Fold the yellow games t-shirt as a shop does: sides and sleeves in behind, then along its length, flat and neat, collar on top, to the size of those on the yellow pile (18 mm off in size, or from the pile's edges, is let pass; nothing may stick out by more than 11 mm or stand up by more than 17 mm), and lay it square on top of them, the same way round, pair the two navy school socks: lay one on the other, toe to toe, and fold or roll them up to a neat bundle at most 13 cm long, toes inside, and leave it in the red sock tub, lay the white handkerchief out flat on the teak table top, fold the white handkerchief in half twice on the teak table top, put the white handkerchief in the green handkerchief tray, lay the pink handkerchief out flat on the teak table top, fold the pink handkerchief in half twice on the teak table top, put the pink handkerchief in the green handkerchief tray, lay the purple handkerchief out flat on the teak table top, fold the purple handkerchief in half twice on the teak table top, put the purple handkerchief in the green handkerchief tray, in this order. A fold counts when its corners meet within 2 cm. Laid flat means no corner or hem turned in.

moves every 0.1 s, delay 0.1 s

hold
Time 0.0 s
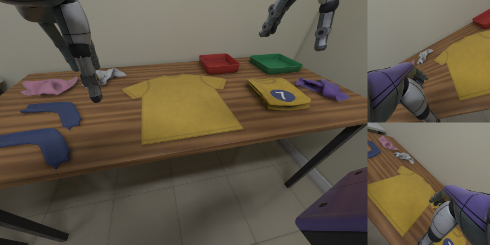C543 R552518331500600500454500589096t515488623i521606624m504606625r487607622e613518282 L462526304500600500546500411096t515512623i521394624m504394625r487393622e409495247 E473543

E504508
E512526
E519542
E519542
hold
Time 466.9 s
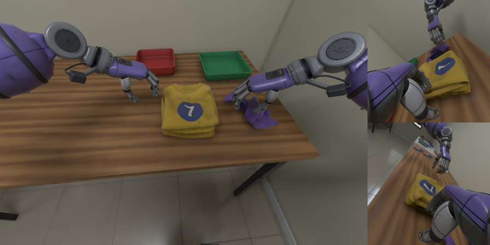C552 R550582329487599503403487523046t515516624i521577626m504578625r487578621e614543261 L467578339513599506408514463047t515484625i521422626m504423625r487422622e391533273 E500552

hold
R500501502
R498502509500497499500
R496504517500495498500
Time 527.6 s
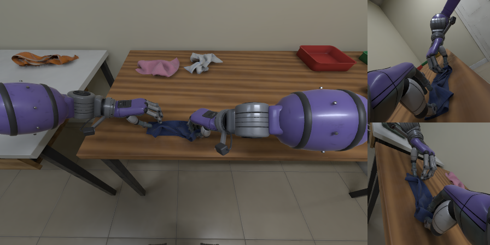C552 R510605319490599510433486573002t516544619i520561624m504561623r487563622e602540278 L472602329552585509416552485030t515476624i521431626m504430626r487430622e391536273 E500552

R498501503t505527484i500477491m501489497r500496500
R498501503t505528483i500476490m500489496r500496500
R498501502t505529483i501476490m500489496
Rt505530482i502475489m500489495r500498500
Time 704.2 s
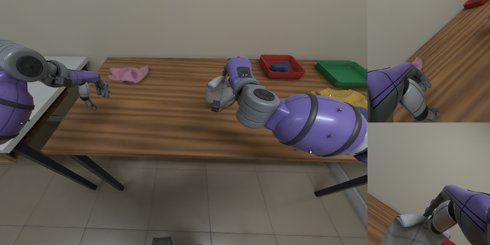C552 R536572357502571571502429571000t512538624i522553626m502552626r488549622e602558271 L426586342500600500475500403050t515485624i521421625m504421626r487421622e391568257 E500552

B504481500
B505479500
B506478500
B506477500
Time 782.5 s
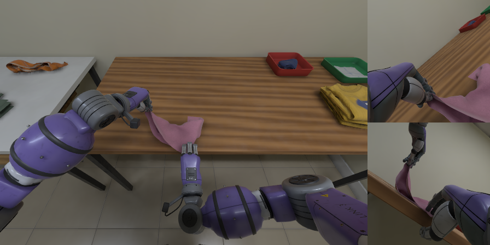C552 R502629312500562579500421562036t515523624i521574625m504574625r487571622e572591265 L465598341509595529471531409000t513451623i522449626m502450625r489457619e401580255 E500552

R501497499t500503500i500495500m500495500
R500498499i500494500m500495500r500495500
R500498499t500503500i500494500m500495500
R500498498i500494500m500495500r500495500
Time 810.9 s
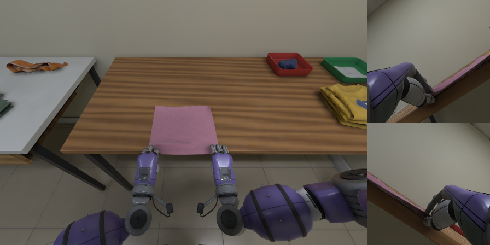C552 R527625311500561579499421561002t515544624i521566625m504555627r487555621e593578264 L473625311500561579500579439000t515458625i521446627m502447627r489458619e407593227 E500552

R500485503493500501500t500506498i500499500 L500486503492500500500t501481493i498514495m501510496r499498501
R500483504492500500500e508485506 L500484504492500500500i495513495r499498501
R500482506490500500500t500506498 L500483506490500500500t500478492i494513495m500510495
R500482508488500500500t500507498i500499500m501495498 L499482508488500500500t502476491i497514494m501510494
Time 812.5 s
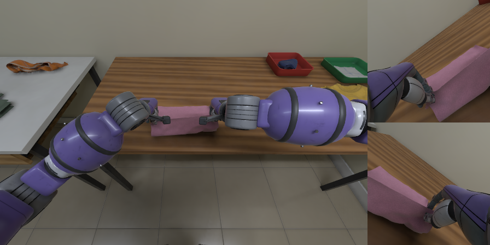C552 R527604335500600508500492600000t518551622i521566625m504551626r487553621e598546281 L472604335500600507501507400000t517458625i522447626m503452626r489456620e414583266 E500552

R500498514490500501500t500516492i500489497m501492496 L500498515490500499500t503465482i497523489
R500499505i500488497r500501500 L500499506t504464481i498524489
Rt500517491 Lt503463481m500511494
Rt500518490i499487496m501492496 Lt503462480i496524488m500511493
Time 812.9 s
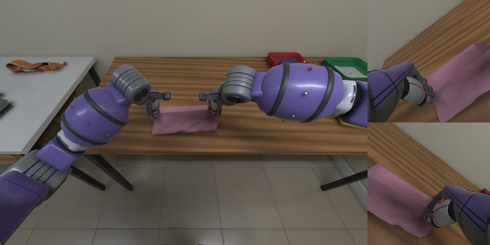C552 R527603340499600492500508600000t519552622i521567625m504551625r487553621e595543285 L472603341501600492501492400000t517457625i522448626m505453626r489457620e419580273 E500552

Rt500519489i499486495r501498499 Lt503461479i497525488m500512493
Rt500520488m501492495 Lt503461478i497526487
Rt500521488i499485495m501491495r501497499 Lt503461477m501511493r500501500
Ri499484495 Lt503460476i496528486
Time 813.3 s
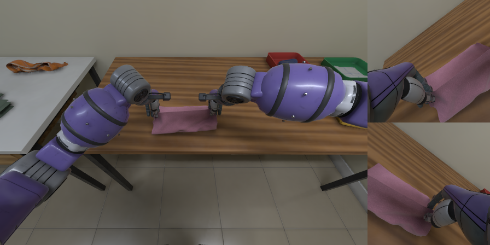C552 R527603341499600493500507600000t519552621i521567625m504550625r488552621e595543285 L472603341501600492501492400000t517456625i522447626m504455625r489457620e418580273 E500552

Rt500522487i499483495 Lt504459476
Rt501523487 Lt504458475i496529485m501510493r500501499
Rt501524486i499482495m501492496r499501500 Lt504458474
Rt501524485i499481494 Lt504457473i496530485m501511493
Rt501525484i499480493m501493496r499500500 Lt504456472i496531484
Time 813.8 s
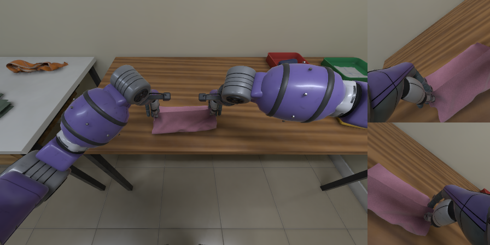C552 R527603340499600493500507600000t519554621i522568625m504547623r488551620e595543285 L472603341501600492501492400000t517456625i522447627m504455625r489458619e418580273 E500552

Rt501525483i499479493m501493496r500498500
Rt501526483
Rt501527481i498478492m500492495r500501500
R500500501t501528481i497477492r500504501 L500500501
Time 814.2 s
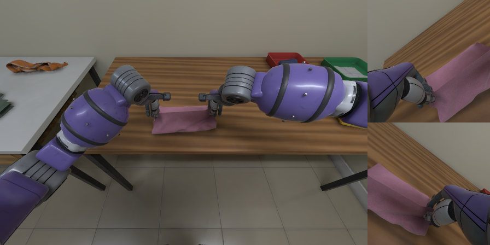C552 R527603340499600493500507600000t520554621i523568625m505547623r488549620e595543285 L472603341501600492501492400000t517456625i522447626m504455625r489458619e418580273 E500552

R500502507498500500500t500528480 L500502507498500500500
R499504513495500500500t500529479i498476491r501498499 L500504515495501500500
R499506518493500499500t500530479i499475491m498491495r501496498 L499506521493501500500
R499508520492500499500t500530478 L499506524492500500500
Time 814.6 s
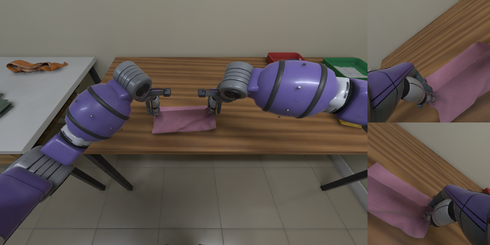C552 R527604344500599488500512599000t522554620i521568625m507546623r488551620e593543286 L472605345500599487500487401000t517456625i522447626m504455625r489458619e420579276 E500552

R500509522491500500500 L499508525492500500500
R500510523490500500500 L500509526491500500500
R500512523489500500500 L499511526490500501500
R499513521490500499500e472501514 L499512524490500501500
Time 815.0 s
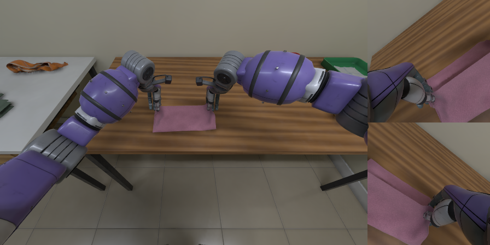C552 R526608353500596474500526596000t522555620i521568625m506546622r489549619e585544292 L471608355500596473500473404000t517456625i522447626m504455625r489458619e428574284 E500552

R499514518492500499500e474502511 L499513521492500500500
R499514516495500500500e476504509 L499513519495500500500
R500514514496500500500 L499514517496500500500
R500514513496500500500 L499514515497500500500
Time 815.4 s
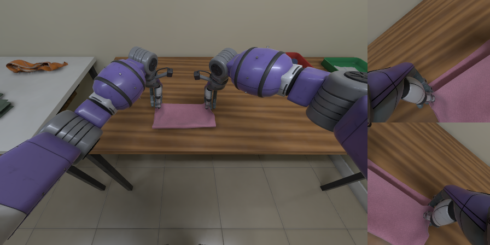C552 R526614360500593463500537593000t522555620i521568625m506545622r489549619e573545296 L471614364500593463500463407000t517455625i522447626m504455625r489458619e438567291 E500552

R500514511497500500500 L499514512497500500500
R500513509498501500500 L499513510498500500500
R500512507498501500500 L500511508498500500500
R500509505498500499500 L500509505498500500500
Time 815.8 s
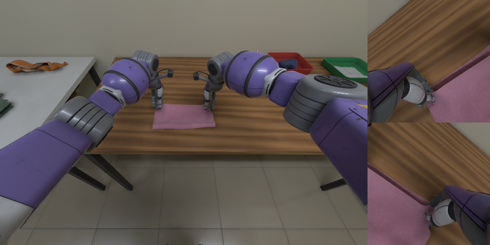C552 R526620364500591458500542591000t522555620i521568625m506545622r489549619e564548298 L471620368500591458500458409000t517455625i522447626m504455625r489458619e446561295 E500552

R500505502 L500505503
hold
hold
hold
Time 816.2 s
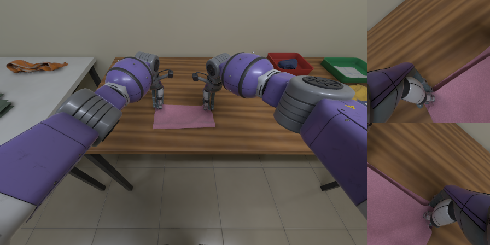C552 R526621365501590457500543590000t522555620i521568625m506545622r489549619e559549299 L471621369500590457500457410000t517455625i522447626m504455625r489458619e451557297 E500552

hold
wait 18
R501500501499500501500 L499499501
R501500502 L499499502499499501500
R500500504 L500500504
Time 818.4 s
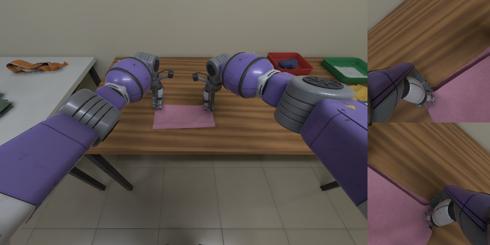C552 R526621365500590456500544590000t522555620i521568625m506545622r489549619e559549299 L471621370500590457500457410000t517455625i522447626m504455625r489458619e451557297 E500552

R500500504t500529479 L500501505501500500500i496530484
R501500504504500500500t498519488i499479494m499497498r499503501 L500500505504500500500t503468482i497522489m501505495r499496501
R500500503508500500500t495497499i500486497m498507501r499508502 L499500503507500500500t499492495i499506497m500493499r499487503
R500500501510500500500t494480504i500492500m499515503r499511502 L499500500510500500500t498510499i499493500m499487500r498483503
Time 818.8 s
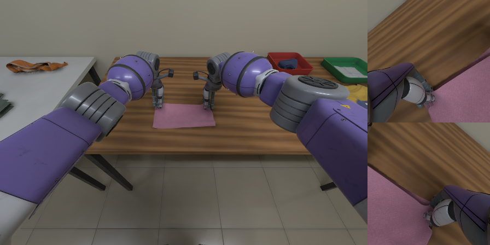C552 R526621367500591458500542591000t521555620i521568625m506545622r488549619e558549299 L471621371500591458501458409000t518455625i522446627m505455625r488457619e453555298 E500552

R500499500511500500500t494481504i500491500m499513504r500506502 L499500500511500500500t497504500i498503499m499494501r500494502
R500499501512500500500t494478503i500498500m499515502r500507501 L500500500512500500500t497510501i499499499m499490503r500495500
R500499501511500500500t498491501m500505500r500503500 L501499501511500500500i500499499m500495501
R500499501510500500500t500494500i500506500m500506500r500506500 L500500501511500500500t500509500i500491499m500491500r500491500e483512490
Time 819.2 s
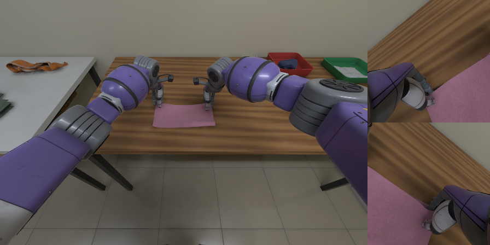C552 R526621368500596473500527596010t515534624i521559625m504560625r488560622e568550297 L470621372499596473501473404001t515461624i521445626m504445625r487445622e442566292 E500552

R500499502509500500500t501500500i500504500m500501500r500503500 L500499502509500499500t500501500i500497500m500499500r500498500
R500499503508500501500t500495500i500507500m500505500r500506500 L500499502507500499500t500505500i500494500m500496500r500494500
R500499504506500501500t500498500i500503500m500502500r500503500 L500499503505500500500t500502500i500497500m500498500r500497500
R501498507504500500500t500494500i500506500m500505500r500506500 L499498504504501500500t500508500i500492500m500492500r500491500
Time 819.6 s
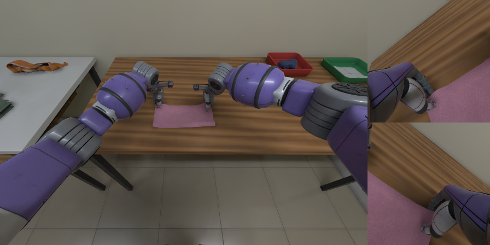C552 R526621370500599487500513599021t515529624i521565625m504565625r488565622e573550295 L471621374500599487501487401013t515467624i521439625m504439626r487439621e437571289 E500552

R501497509t500498500i500502500m500502500r500502500 L498498505503500500500t500502500i500498500m500498500r500498500
R501496510502500500500t500494500i500506500m500506500r500506500e496495503 L498496505503500500500t500506500i500495500m500495500r500495500
R501494510503500500500t500498500i500502500m500502500r500502500 L499494505502500500500t500502500i500499500m500499500r500499500
R502489509t500494500i500506500m500506500r500506500 L498489505t500507500i500493500m500493500r500493500
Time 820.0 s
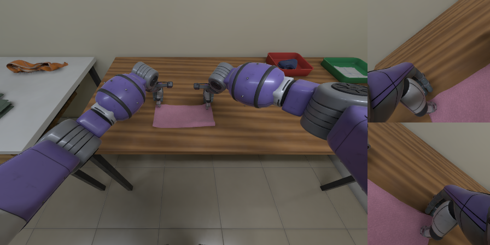C552 R526620373500600491500509600031t515524624i521570625m504570625r488570622e572550295 L470620376499600492501492400024t515473624i521434625m504433625r487433621e436571288 E500552

R501483507t500497500i500502500m500502500r500502500 L499483505t500502500i500498500m500498500r500498500
R500478504t500493500i500506500m500506500r500506500 L500478504t500506500i500494500m500494500r500494500
R500477501t500498500i500502500m500502500r500502500 L501477502t500502500i500498500m500498500r500499500
R500480498t500495500i500504500m500504500r500504500 L501480500t500507500i500493500m500493500r500493500
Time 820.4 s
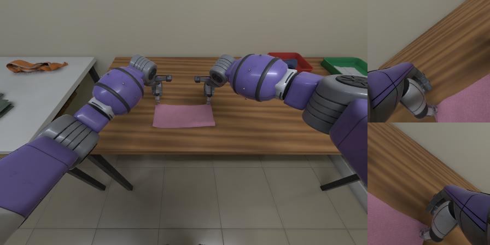C552 R527613376500600493500507600041t515519624i521575625m504575625r487576622e572547296 L470613378500600493501493400035t515478624i521428625m504428626r487428621e436568290 E500552

R499484496 L501484499t500506500i500494500m500494500r500494500
R499493496 L501492499
hold
R500500500
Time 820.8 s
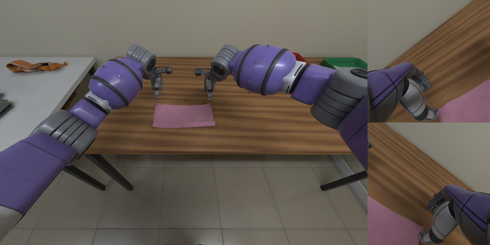C552 R527606375500600493500507600049t515514624i521579625m504579625r487579622e575544296 L470607378499600493501493400049t515485624i521421625m504421626r487421621e435566291 E500552

hold
R500500500500499500500 L500501500501500500500
R501500497500494500500 L503504500502500500500
R503501494500490500500 L506507500504500500500m500501500
R504502492500487500500 L507510500505500500500
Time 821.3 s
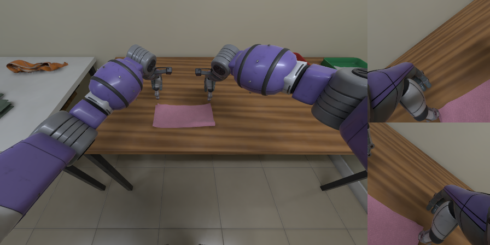C552 R527606374500600493496507600050t514514624i521579625m504579625r487579622e576544296 L470607378499600494501494400050t514485624i521421625m504420626r487420621e435567291 E500552

R503502491500485500500 L506512501506500500500
R503502492500485500500e512498495 L505513501506500500500
R503502492500485501500e512497495 L505513500506500499500t500499500i500501500r500501500
R503502492500484501500 L504513500507500499500
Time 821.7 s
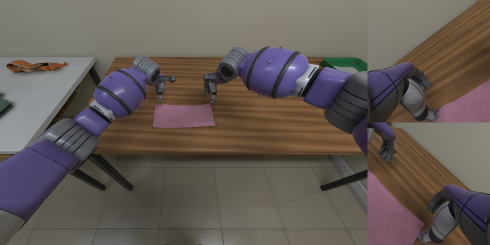C552 R528607371502600494476507597050t514514624i521579625m504579625r487579622e581544294 L473612378499600502501502400050t515486624i521421625m504421626r487420621e435571288 E500552

R504502492500484500500 L502513499506500500500
R503503492499483500500 L500512500504500500500
R503504492499482500500 L499512501
R503505492500482500500 L498512501
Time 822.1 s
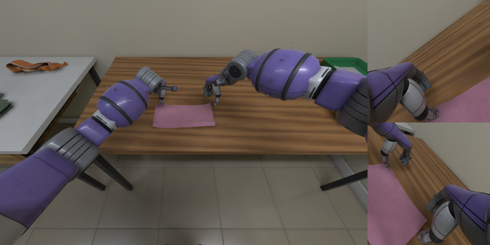C552 R530608368503600494453507588050t514514624i521579625m504579625r487579622e585544291 L474617379500599510501510401048t515485624i521422625m504421626r487421621e435575285 E500552

R503504493500482500500 L497510502
R503504493500482500500 L494507502
R503505493500481500500 L492503503
R503505494500481500500 L490501503
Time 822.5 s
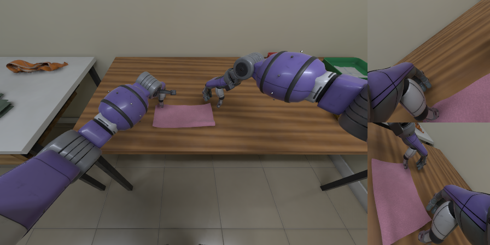C552 R531610364505600495431507572050t514514624i521579625m504579625r487579622e586546290 L473621379500599511501511401048t515485624i521422625m504421626r487421621e435576284 E500552

R502505494500481500500 L490500504
R501506495500481500500 L491501504
R502506496500481500500 L492502503
R502506496500481500500 L493502502
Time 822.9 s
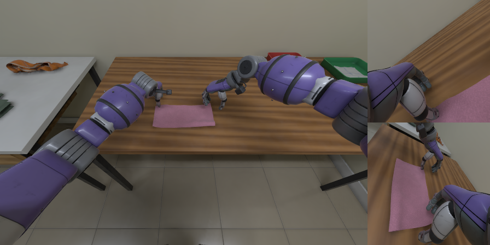C552 R532612362506600497414507551050t514514624i521579625m504579625r487579622e585549290 L469622381500599511501511401048t515485624i521422625m504421626r487421621e434575285 E500552

R501505497500481500500 L496502501
R501505498500482500500 L498502501
R500506499500482499500e482500509 L499502500
R500506500500486499500e484499508
